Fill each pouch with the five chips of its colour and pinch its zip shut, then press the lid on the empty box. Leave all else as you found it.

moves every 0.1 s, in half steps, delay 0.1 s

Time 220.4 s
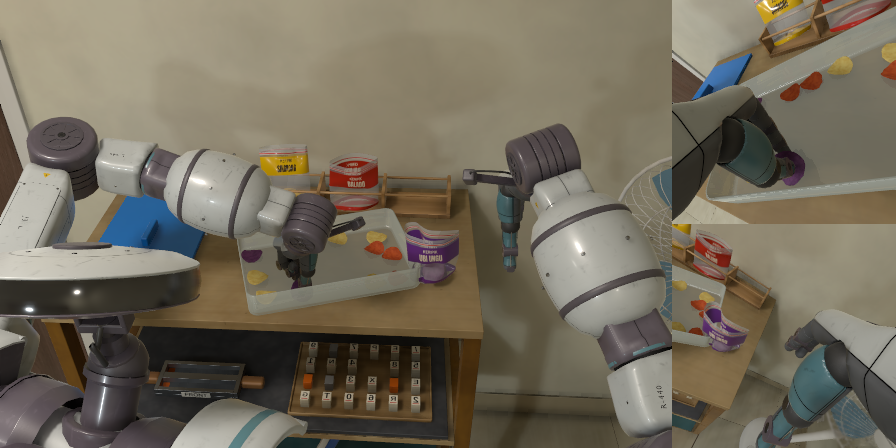C535 R563677491500600500519500598119t521486652i530630654m506630655e584677367 L469728523501600498548497412000t521453653i524431655m509446592e371646516

L500492502m500500496
L499484506m500500496e497486497
L496474509m500500496e491480496
L496454509m500500496e489472493
L497436505e490468491
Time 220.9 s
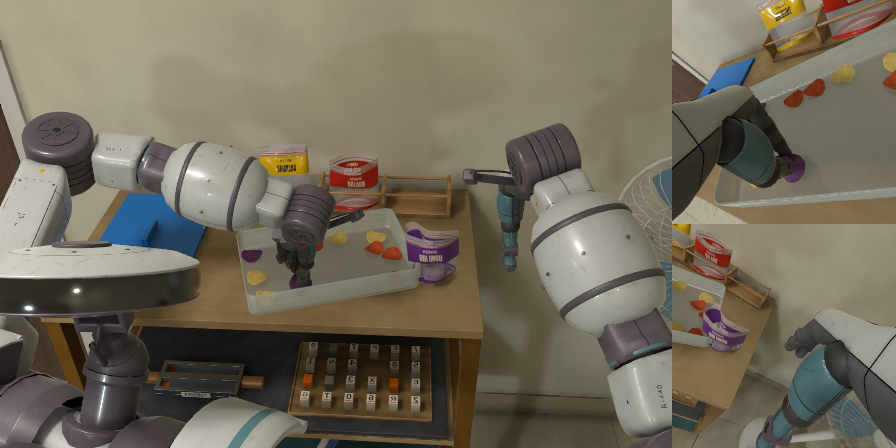C535 R563678491500600500519500598119t521486652i530630654m506630655e584676367 L468723525501600498548497412000t521451652i525433654m509447585e370643516

L499418504e488460489
L498418500t501497499m500499498e491460487
L500446500
L500482500
hold
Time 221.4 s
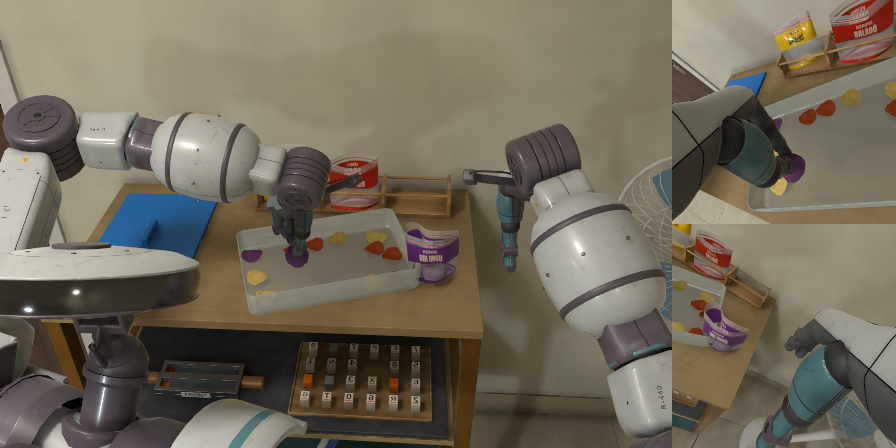C535 R563677491500600500519500598119t521486652i530630654m506630655e584677367 L468706525501600498548497412000t521451652i525433654m509445582e368634513

hold
L503522503
L504544507
L506556510
L507556512e511522507
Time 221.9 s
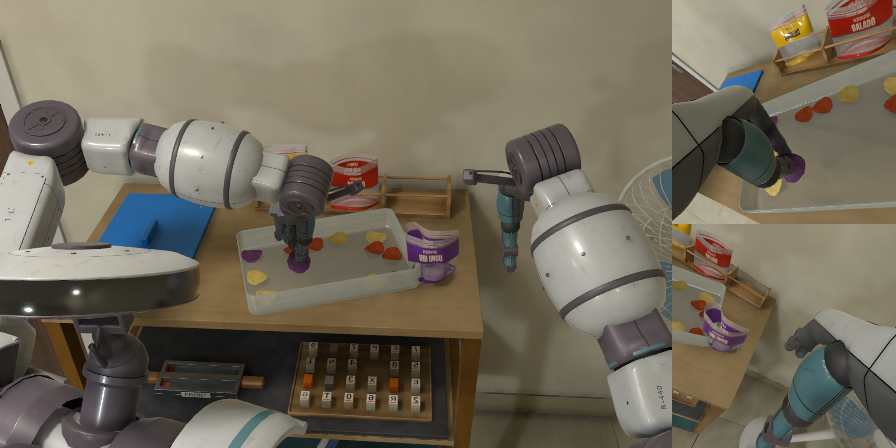C535 R563677491500600500519500598119t521486652i530630654m506630655e584677367 L469712526501600498548497412000t521451652i525433654m509445582e369637514

L508552510
L504546507
L501528504
L501510502
hold
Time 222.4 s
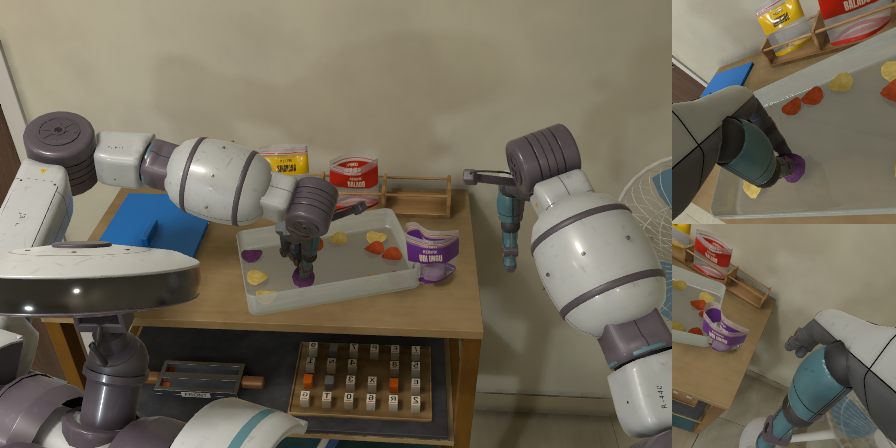C535 R563678491500600500519500598119t521486652i530630654m506630655e584676367 L470723529501600498548497413000t521451652i525433654m509445582e371643516

L500500498
hold
hold
Lt500498500i500502500
Lt501500500i500501500
Lt500501500i500499500
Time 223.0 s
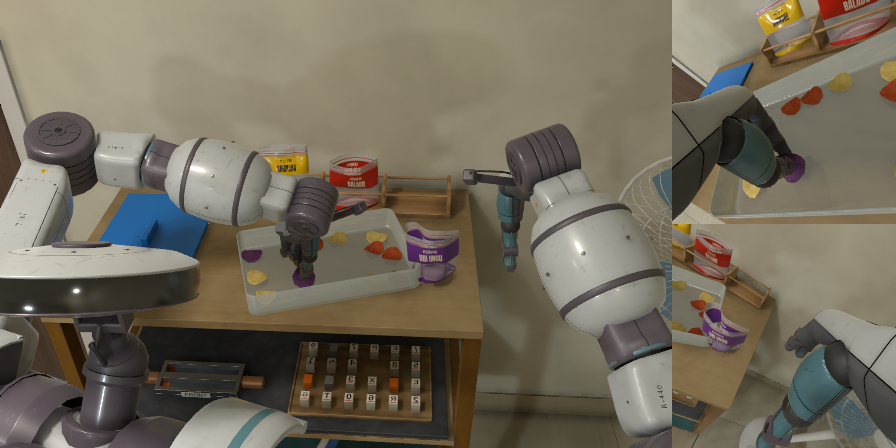C535 R563677491500600500519500598119t521486652i530630654m506630655e584676367 L470723529501600498548497412000t521451652i525432654m509445582e371643516

hold
Lt500501500i500498500
Lt500501500i500498500
Lt500505500i499495500m500500501
Lt500509500i499491500m500501505
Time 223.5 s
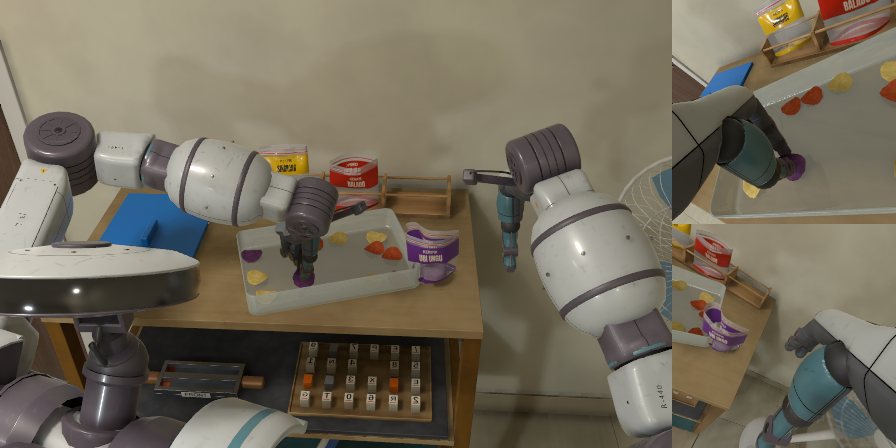C535 R563677491500600500519500598119t521486652i530630654m506630655e584676367 L470723528501600498548497412000t521453653i525431654m509445582e371643516

Lt500510500i498490500m500500506
Lm500499505
Lt500504501i499496501m500498504
Lm500500503
Li500499500m500500503
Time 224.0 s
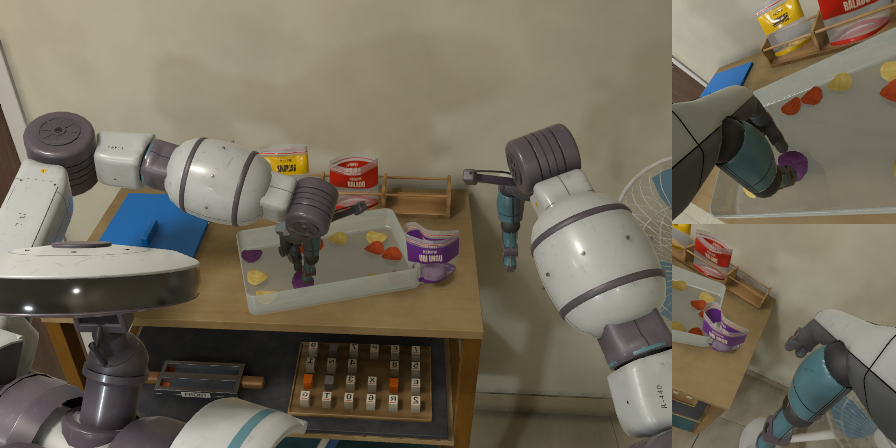C535 R563677491500600500519500598119t521486652i530630654m506630655e584676367 L470723528501600498548497412012t521464653i523419655m509445588e371643516

hold
L500486500m500500502
L500464500
L500460500
L498478500
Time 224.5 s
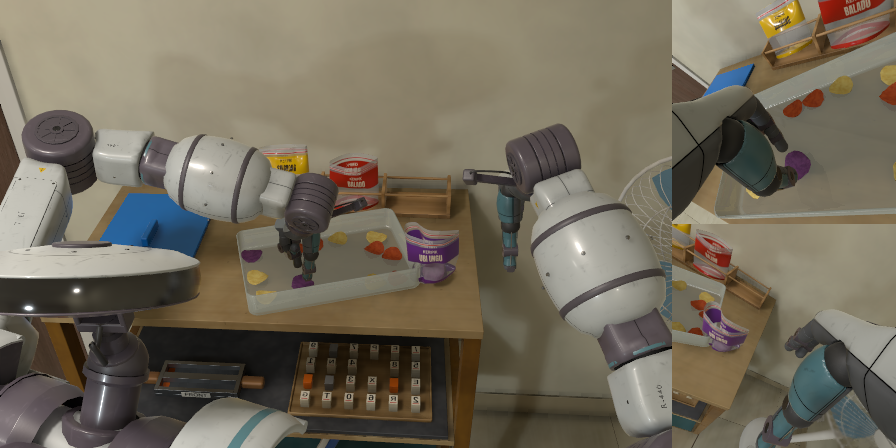C535 R563678491500600500519500598119t521486652i530630654m506630655e584676367 L470719529501600498548497412013t521465654i523418655m509445592e371642515

hold
hold
hold
L496506509498508500500
L488510516496516499500e469500501
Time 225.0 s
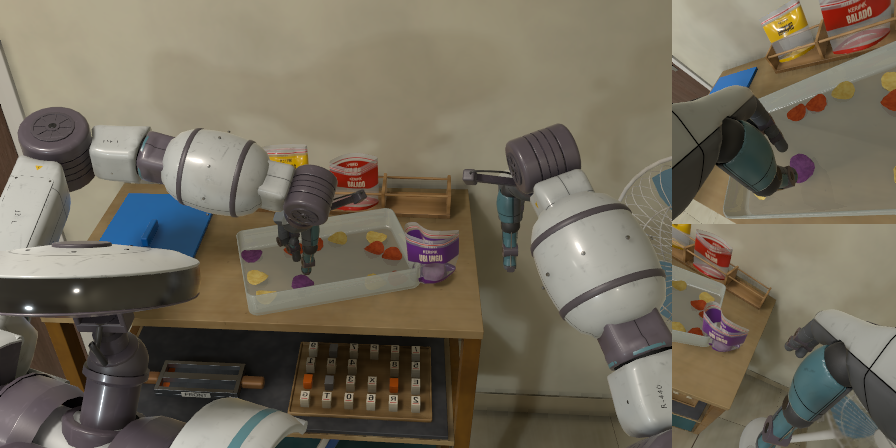C535 R563678491500600500519500598119t521486652i530630654m506630655e584676367 L470717529501600498548497412013t521465654i523418655m509445592e370640515

L485514519495518497500
L488510516495516497500
L491506510
hold
hold
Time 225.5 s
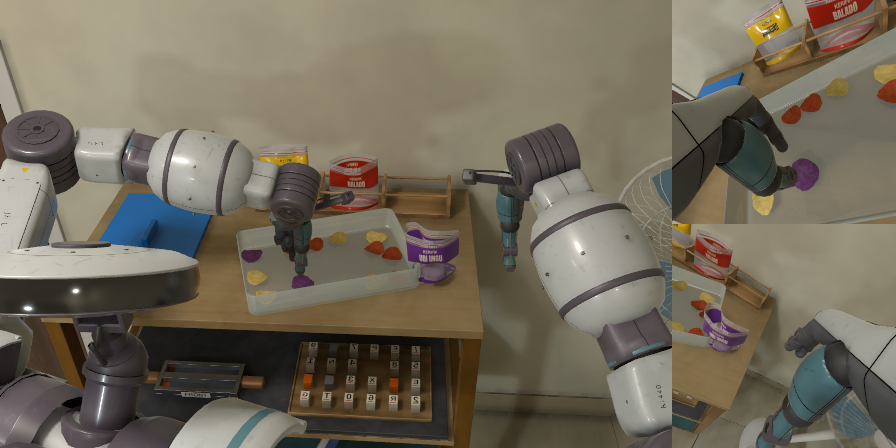C535 R563677491500600500519500598119t521486652i530630654m506630655e584676367 L467719532502600494537493407013t521465654i523418655m509445592e363642515

hold
L507526498
L512548495
L510550494
L505534497e510510502
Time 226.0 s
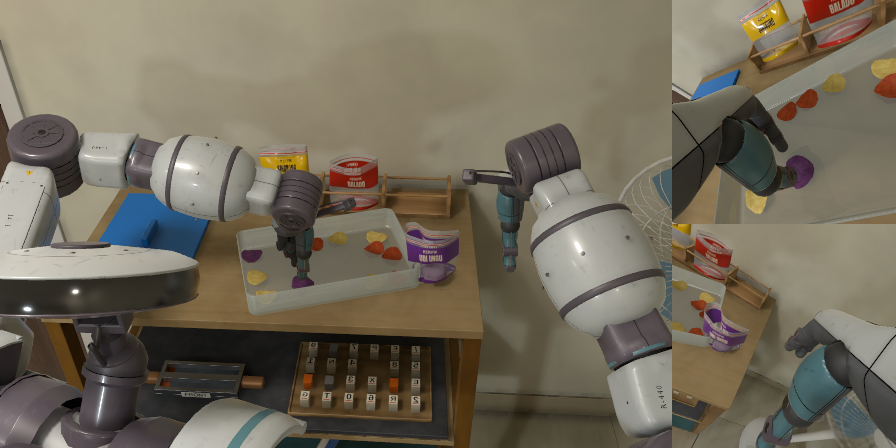C535 R563677491500600500519500598119t521486652i530630654m506630655e584676367 L468724532502600494537493407013t521465654i523418655m509445592e365645516

L500516498e504504501
hold
hold
hold
hold
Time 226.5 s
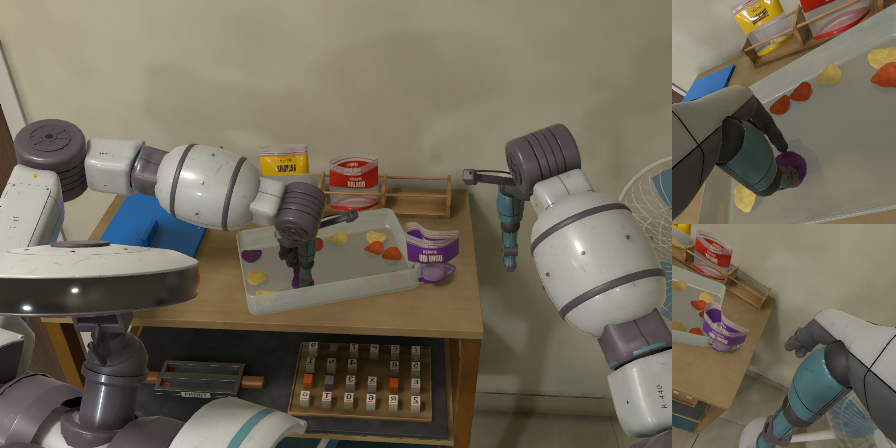C535 R563677491500600500519500598119t521486652i530630654m506630655e584676367 L469728531502600494537494407013t521465654i523419654m509445592e366647517

L502502499504500501500t500497500
L503500495508500502500t500494500i500503501
L504500493t500494500
L501500494t500494500i500505500
L501500496t500495500i501507500
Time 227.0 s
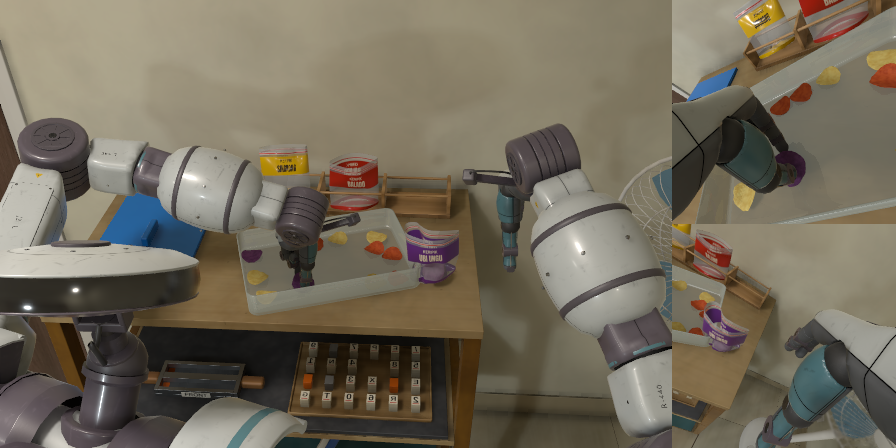C535 R563677491500600500519500598119t521486652i530630654m506630655e584676367 L470728530501600497537497407006t521459654i523421655m509445592e367646516

L501500496t500495500i501507500
L501500494t500495500i501507500
L501500494t500495500i501507500
L501500494i501504500
Lt501496498i501505498
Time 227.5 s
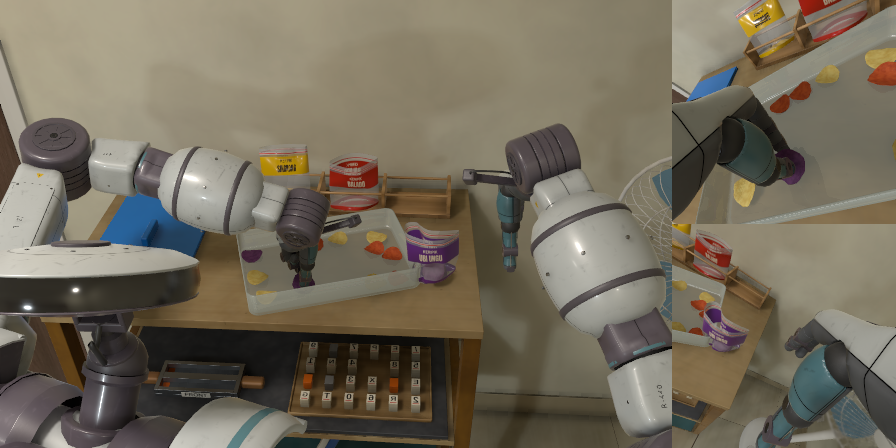C535 R563677491500600500519500598119t521486652i530630654m506630655e584676367 L470728529501600497537497407000t521453654i524429656m509445592e368646516

L500500498t501495498i501506497m500501496
hold
L502498500m500500496
L500496500m500500496
L500494500
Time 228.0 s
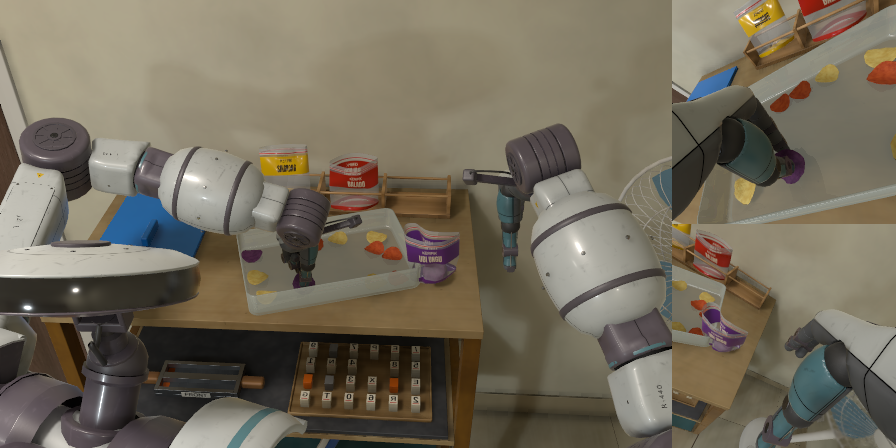C535 R563677491500600500519500598119t521486652i530630654m506630655e584676367 L470728529501600497537497407000t521452653i525431655m509446588e368646516

L500492500m500500496
L500484500502500500500
L500474500e499482496
L500454500m500499498e500470492
L502434500e494464490
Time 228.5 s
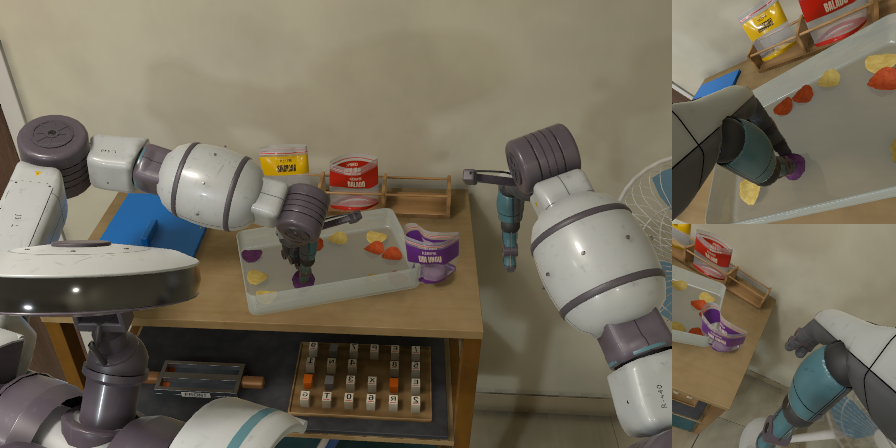C535 R563678491500600500519500598119t521486652i530630654m506630655e584676367 L470724529501600498537498407000t522452653i525432654m509446583e368644516

L500418500e491456487
L500416500
L500446500
hold
hold
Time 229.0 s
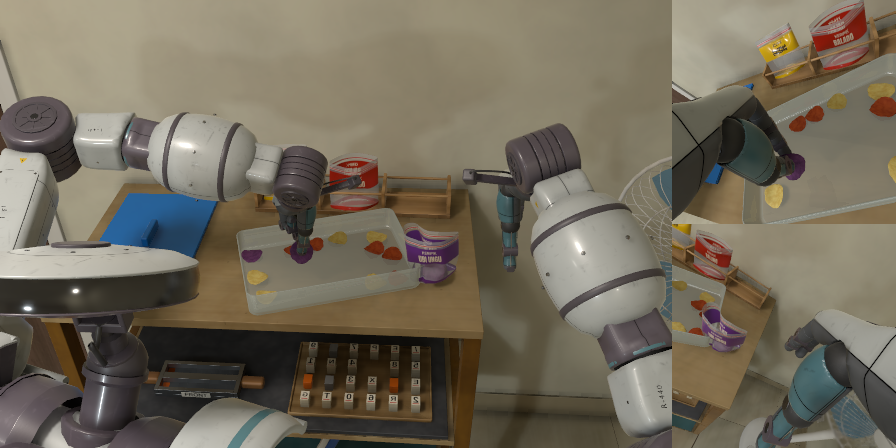C535 R563677491500600500519500598119t521486652i530630654m506630655e584676367 L470706528501600498537498407000t522451653i525432654m509445582e366634513

hold
L517488496510506494500
L533474490520512486500
L545468484525516481500
L549470485526518479500t501495498e506482493
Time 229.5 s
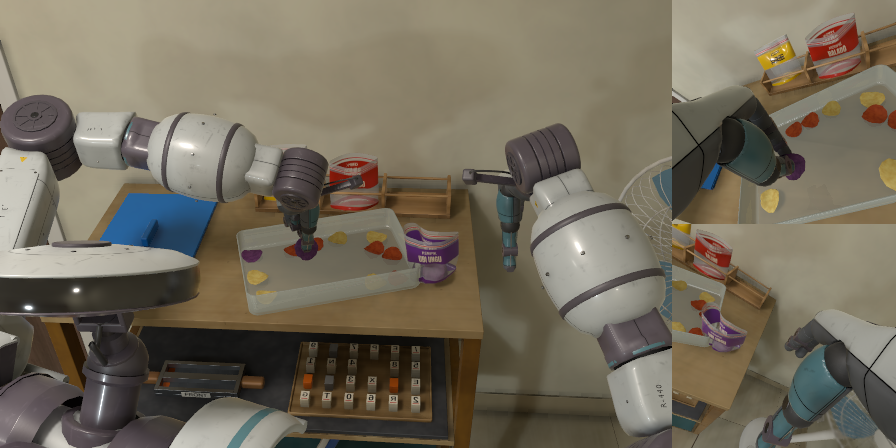C535 R563677491500600500519500598119t521486652i530630654m506630655e584676367 L474703528506600505533503406000t522451653i525432654m509445582e366633513

L548470487528518480500
L548470487528518478500
L548470487528518478500
L546470487528518478500
L546470489528516480500e511494498
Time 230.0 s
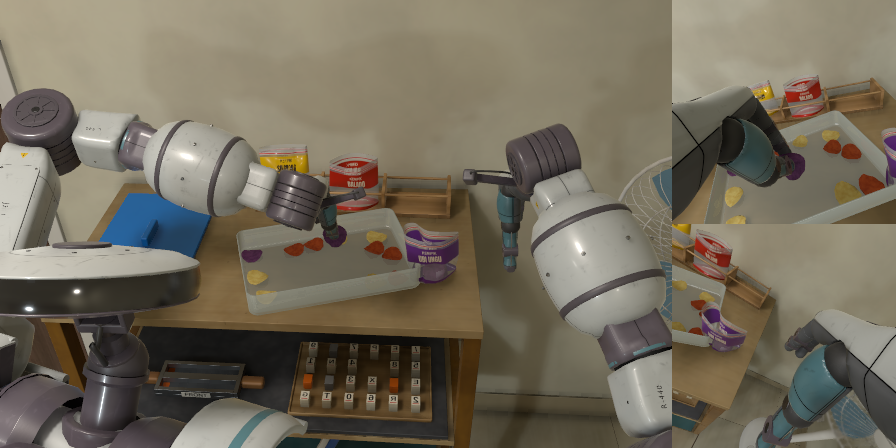C535 R563677491500600500519500598119t521486652i530630654m506630655e584676367 L488694525527593527519522404000t522451653i525432654m509445582e369630512

L546474489526516479500e513492497
L542478490526518478500
L537482491528518478500
L539484493528516480500
L549484491523516481500e524508502
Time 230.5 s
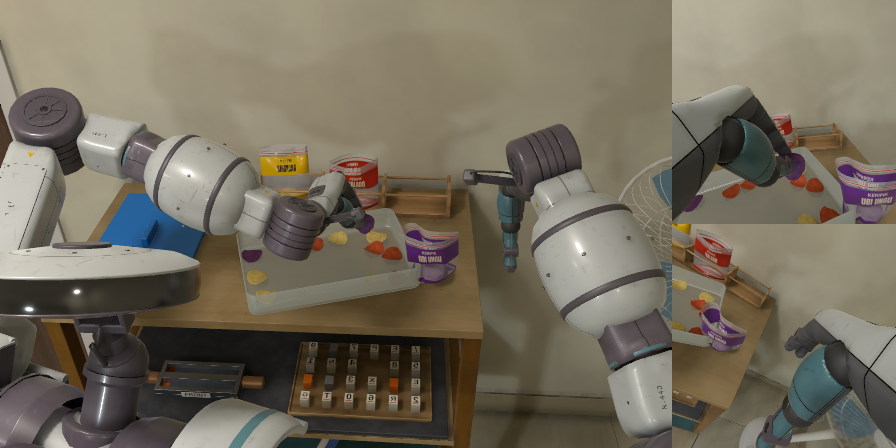C535 R563677491500600500519500598119t521486652i530630654m506630655e584676367 L501687523548577542510543410000t522451653i525432654m509445582e372631512

L564482489518512486500e544504498
L579482488513506491500e565504495
L585488488508504494500e574504491
L581494489508506494500e570508490
L570502490508506494500e561526496
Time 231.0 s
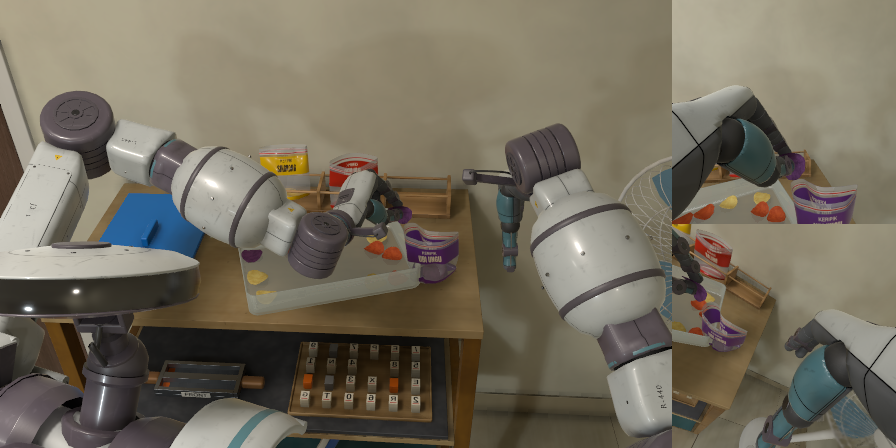C535 R563677491501600500519500598119t521486652i530630654m506630655e584676367 L519682520560564548508555417000t522451653i525432654m509445582e385632511

L559514494508504494500e550560508
L535528498
L514540503
L501540506
L499538504e503520505
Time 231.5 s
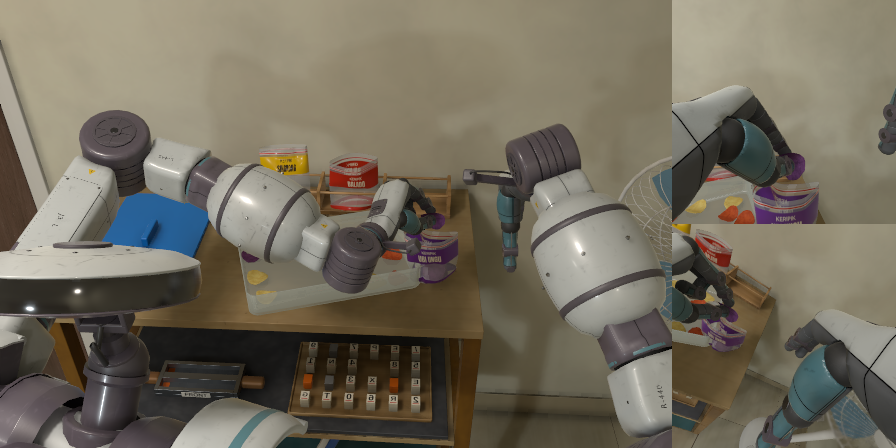C535 R563678491500600500519500598119t521486652i530630654m506630655e584676367 L532686519564559549507559419000t522451652i525432654m509445582e397642512

L500522502
L500508500
hold
hold
hold
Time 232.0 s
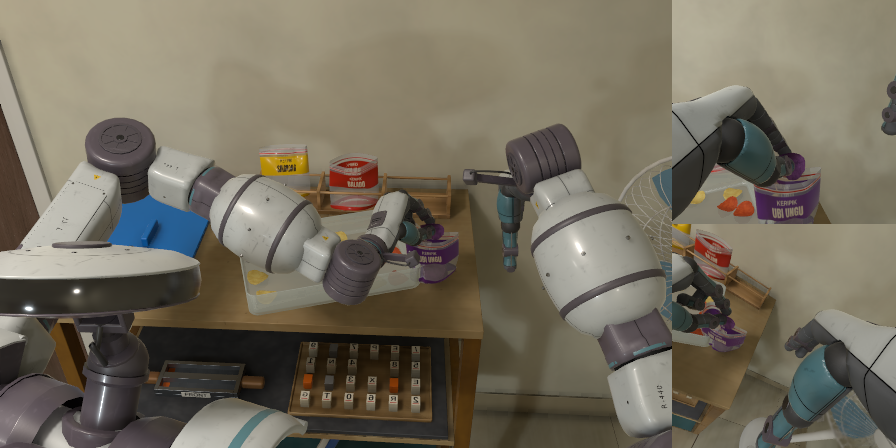C535 R563677491500600500519500598119t521486652i530630654m506630655e584676367 L532692520564559549507559419000t522451652i525432654m509445582e397645512

hold
L500504500e499516504
L500510498e496524507
Le497520505
hold
hold
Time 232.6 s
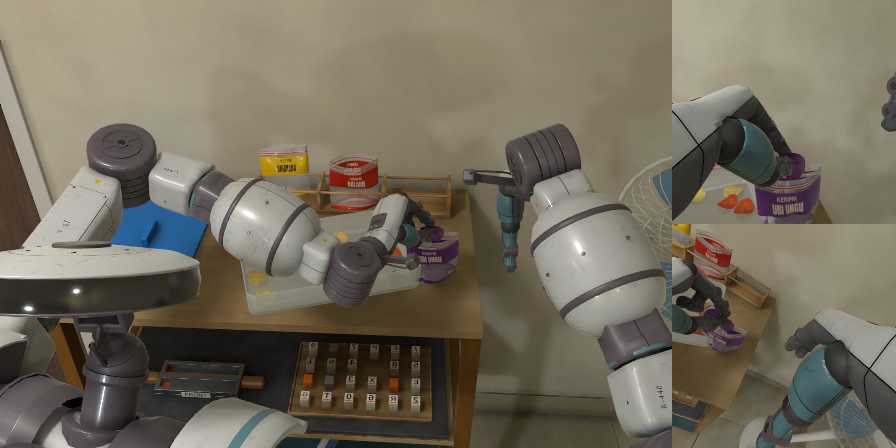C535 R563678491500600500519500598119t521486652i530630654m506630655e584676367 L532693520564559549507559419000t522451652i525432654m509445582e397649513

hold
Lt502496499i500502499
hold
hold
hold
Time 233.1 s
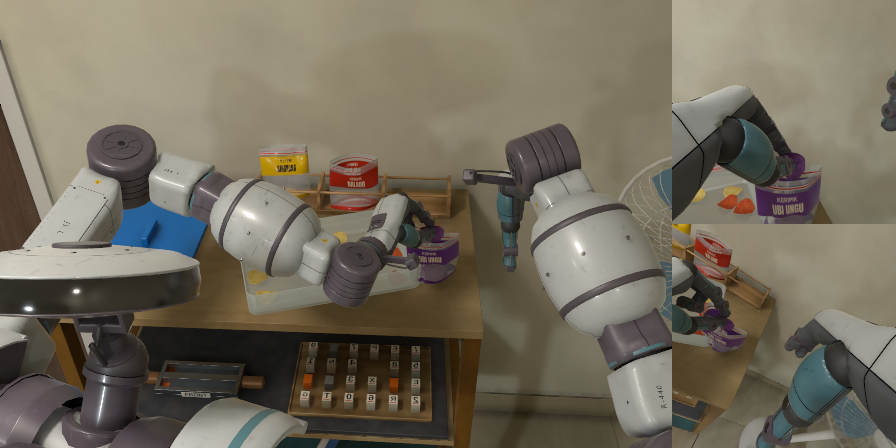C535 R563677491500600500519500598119t521486652i530630654m506630655e584676367 L532693520564559549507559419000t522451653i525432654m509445582e397649513

hold
hold
hold
hold
hold
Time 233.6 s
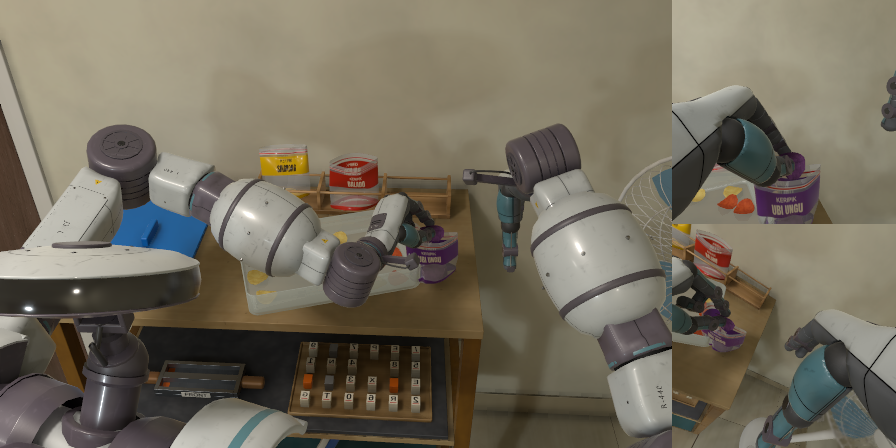C535 R563677491500600500519500598119t521486652i530630654m506630655e584676367 L532693520564559549507559419000t522451653i525432654m509445582e397649513

hold
hold
hold
Lt501497500i500502500
Lt500499500i500501500
Lt500501500i500500499
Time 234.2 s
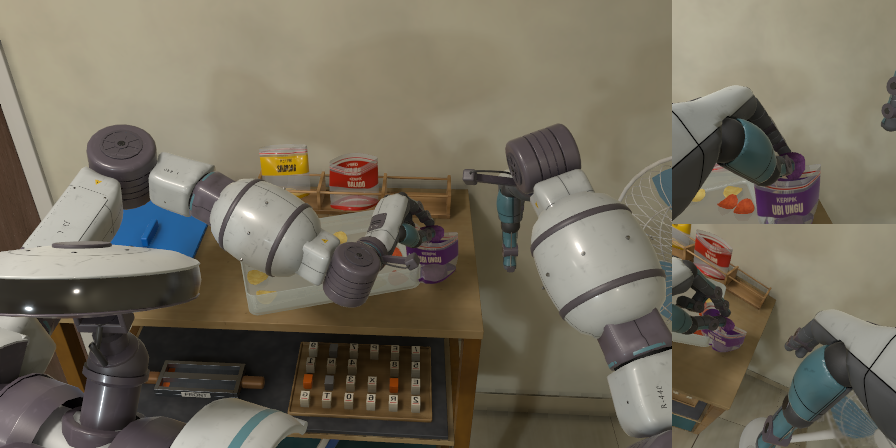C535 R563677491500600500519500598119t521486652i530630654m506630655e584676367 L532693520564559549507559419000t522451653i525431655m509445582e397649513

Li500499499
Lt500501500
Li500498500
Lt500504500i499496501
Lt500509500i499492501m500500503
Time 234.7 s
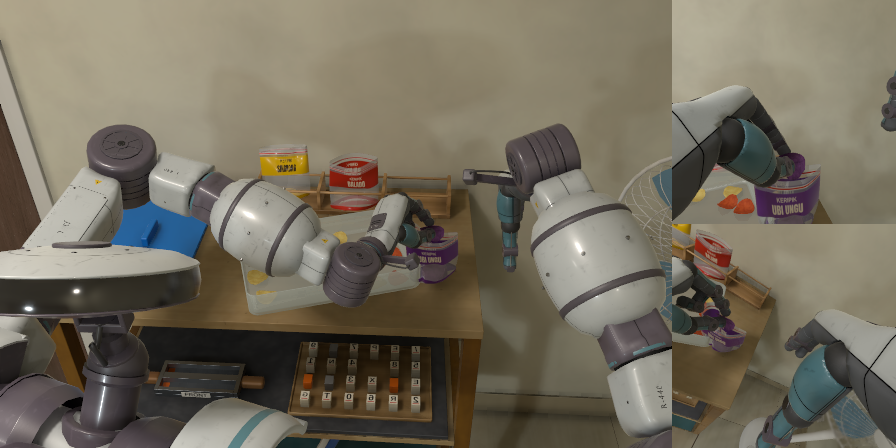C535 R563677491500600500519500598119t521486652i530630654m506630655e584676367 L532693520564559549507559419000t522452653i525430654m509445582e397649513

Lt500511500i499490501m500499504
Lt500509500m500501508
hold
Lm500501505
hold
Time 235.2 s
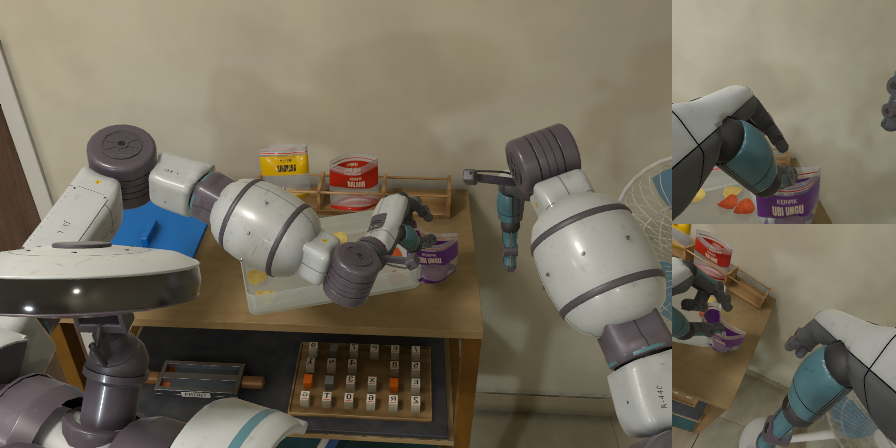C535 R563677491500600500519500598119t521486652i530630654m506630655e584676367 L532693520564559549507559419012t522464653i523419655m509446590e397649513

Lm500500502
hold
hold
hold
hold
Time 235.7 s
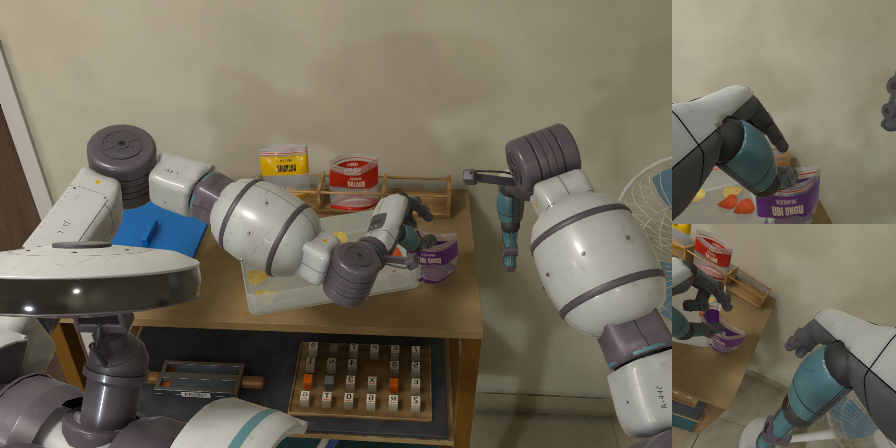C535 R563677491500600500519500598119t521486652i530630654m506630655e584676367 L532693520564559549507559419012t522465653i523419655m509446592e397649513

L498494501
L491472504
L482454508497498505500e480468497
L468462515490492514500e477454494
L452480521486486523500e472456495
